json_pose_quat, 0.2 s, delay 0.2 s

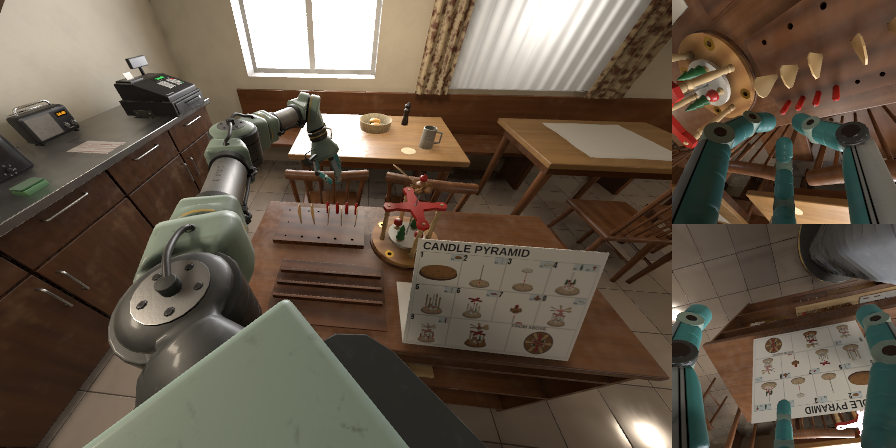R 402 -204 391, 0 0 -100, 0 100 0, 142, tips 0 -82 147, 71 41 147, -71 41 147. L 532 568 224, 18 -28 -94, -70 64 -32, 20, tips 0 18 146, 16 -9 147, -15 -9 146. Base. Head 48 44. Camera 81 62 668, 48 53 -70, 74 -67 0
{"right": {"position": [0.402, -0.204, 0.391], "rotation": [0.001, 0.000, -1.000, 0.000], "gripper": 0.142, "thumb": [0.000, -0.082, 0.147], "index": [0.071, 0.041, 0.147], "middle": [-0.071, 0.041, 0.147]}, "left": {"position": [0.532, 0.568, 0.224], "rotation": [0.025, -0.391, 0.905, -0.166], "gripper": 0.020, "thumb": [0.000, 0.018, 0.146], "index": [0.016, -0.009, 0.147], "middle": [-0.015, -0.009, 0.146]}, "base": [0.000, 0.000, 0.000], "head": [0.834, 0.775]}

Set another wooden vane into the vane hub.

{"right": {"rotation": [0.002, 0.000, -1.000, 0.000]}, "left": {"position": [0.457, 0.625, 0.164], "rotation": [-0.003, -0.375, 0.927, -0.007], "middle": [-0.016, -0.009, 0.146]}}
